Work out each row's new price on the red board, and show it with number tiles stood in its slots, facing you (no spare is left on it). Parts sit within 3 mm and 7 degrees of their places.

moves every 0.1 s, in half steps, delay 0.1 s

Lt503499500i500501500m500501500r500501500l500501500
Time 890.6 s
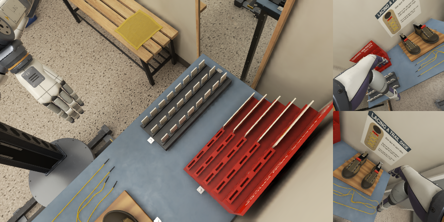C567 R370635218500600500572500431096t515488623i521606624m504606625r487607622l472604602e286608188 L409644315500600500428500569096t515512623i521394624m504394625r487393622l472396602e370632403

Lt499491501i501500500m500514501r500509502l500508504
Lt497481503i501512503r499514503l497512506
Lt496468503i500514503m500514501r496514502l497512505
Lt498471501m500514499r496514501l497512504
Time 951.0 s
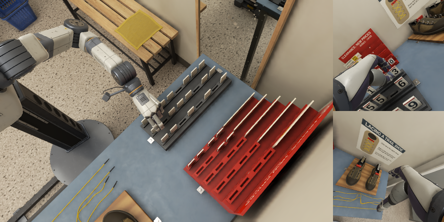C567 R382620233500600500556500417096t515488623i521606624m504606625r487607622l472604602e294594221 L459722325526590466446543572018t516457623i521422627m504424625r491467567l480467562e380695417

L484546505
L496544502
L500532500
L500520500
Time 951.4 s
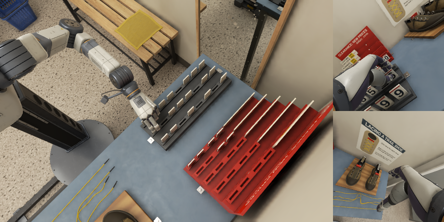C567 R382620233500600500556500417096t515488623i521606624m504606625r487607622l472604602e294594221 L456732326525591466446542573018t516457623i521422627m504424625r491467567l480467562e373695418

L500508500
hold
L500500500500498500500
hold
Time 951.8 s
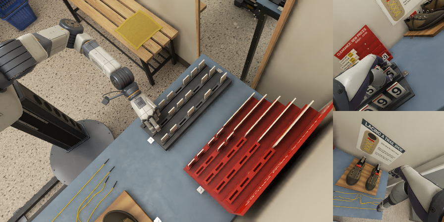C567 R382620233500600500556500417096t515488623i521606624m504606625r487607622l472604602e294594221 L456733326526591466446542572018t516457623i521422627m504424625r491467567l480467562e373695418

hold
Lt502489495i500503499m500503500
Li501502501m499503501
Lt502490496i502503501
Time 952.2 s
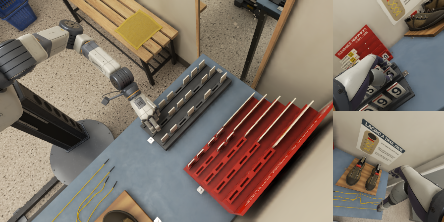C567 R382620233500600500556500417096t515488623i521606624m504606625r487607622l472604602e294594221 L456733326526591466445542572012t517452621i521424626m504426625r491467567l480467562e373696418

Lt501493496i501503501m499503501
Lt501495497
Lt501496497i500502500m500503501
Lt501497498i500502501m500503501
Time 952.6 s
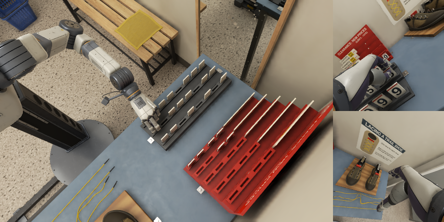C567 R382620233500600500556500417096t515488623i521606624m504606625r487607622l472604602e294594221 L456733326526591466445542572000t519442617i523426627m503429627r491467567l480467562e373696418

Lt501496496i500502500
Lt501495495m500503500
Lt501495495i500503500m500503500
Lt501495497
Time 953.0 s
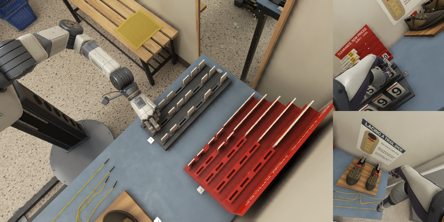C567 R382620233500600500556500417096t515488623i521606624m504606625r487607622l472604602e294594221 L456733326526591466445542572000t520440613i523427628m503431628r491467567l480467562e373696418

hold
L500498500t500496498m500502500
L500488500t500496499
L502470498
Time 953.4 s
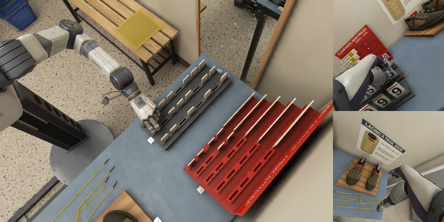C567 R382620233500600500556500417096t515488623i521606624m504606625r487607622l472604602e294594221 L456732326526591466445542572000t520440614i523426628m503431628r491467567l480467562e373695418

L510444494
L521424487
L545420474
L566428461
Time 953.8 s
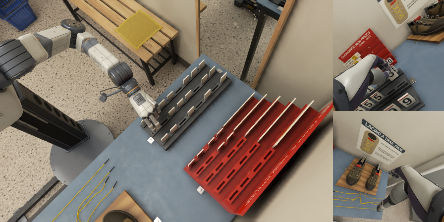C567 R382620233500600500556500417096t515488623i521606624m504606625r487607622l472604602e294594221 L460718323526591466445543572000t520439615i523426628m503431629r491467567l480467562e380695417

L582444452
L590456448
L594470446
L593480442
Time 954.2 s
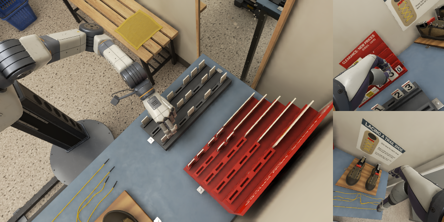C567 R382620233500600500556500417096t515488623i521606624m504606625r487607622l472604602e294594221 L476709314525591466445542572000t520439615i523426628m503431629r491467567l480467562e398695411

L595494440
L593508440
L590524444
L580534448
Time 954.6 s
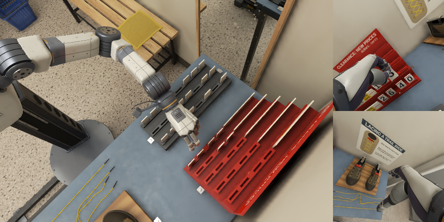C567 R382620233500600500556500417096t515488623i521606624m504606625r487607622l472604602e294594221 L498709300525591467445542572000t520439615i523426628m503431629r491467567l480467562e422689397

L558540459
L537540470
L517532483
L508522492
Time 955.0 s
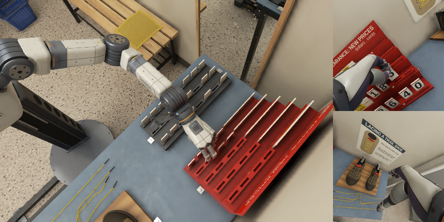C567 R382620233500600500556500417096t515488623i521606624m504606625r487607622l472604602e294594221 L507716294525591466445542572000t520439615i523426628m503431629r491467567l480467562e427689389

L504512496
hold
hold
hold
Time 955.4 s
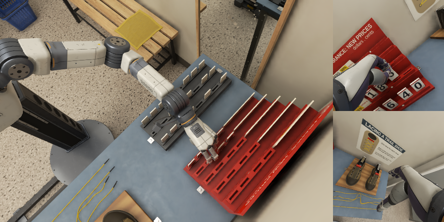C567 R382620233500600500556500417096t515488623i521606624m504606625r487607622l472604602e294594221 L508718293526591466445542572000t520439615i523426628m503431629r491467567l480467562e427690387

hold
L498500500502502502500
L498502502504504504500
L500502502504504504500
L500504500502504504500
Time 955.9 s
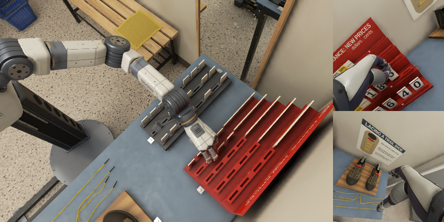C567 R382620233500600500556500417096t515488623i521606624m504606625r487607622l472604602e294594221 L508719294523592468446540574000t520439615i523426628m503431629r491467567l480467562e428689387

L500506500502502504500
L500508500
L500510500
L500512500
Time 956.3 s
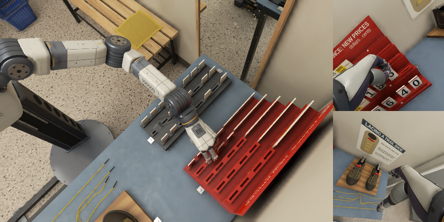C567 R382620233500600500556500417096t515488623i521606624m504606625r487607622l472604602e294594221 L508720294522592468446538575000t520439615i523426628m503431629r491467567l480467562e429689386

L500512500
L500510500
L500508500
L500508500
